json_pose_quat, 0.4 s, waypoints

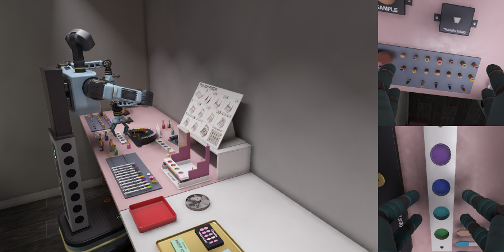R 259 26 799, 0 0 -100, -99 13 0, 54, tips 18 -35 131, 19 35 131, -19 35 131, -19 -35 131. L 356 422 1016, 0 0 -100, 0 -100 0, 112, tips 19 66 131, 19 -66 131, -19 -66 131, -19 66 131. Base. Camera -332 -1659 1458, 54 77 -33, 82 -58 -1
{"right": {"position": [0.259, 0.026, 0.799], "rotation": [0.001, 0.661, -0.750, 0.001], "gripper": 0.054, "thumb": [0.018, -0.035, 0.131], "index": [0.019, 0.035, 0.131], "middle": [-0.019, 0.035, 0.131], "ring": [-0.019, -0.035, 0.131]}, "left": {"position": [0.356, 0.422, 1.016], "rotation": [0.001, 1.000, 0.000, -0.001], "gripper": 0.112, "thumb": [0.019, 0.066, 0.131], "index": [0.019, -0.066, 0.131], "middle": [-0.019, -0.066, 0.131], "ring": [-0.019, 0.066, 0.131]}, "base": [0.000, 0.000, 0.000]}

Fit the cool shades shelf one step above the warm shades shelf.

{"right": {"position": [0.260, 0.026, 0.773], "rotation": [0.000, 0.659, -0.752, 0.002]}}
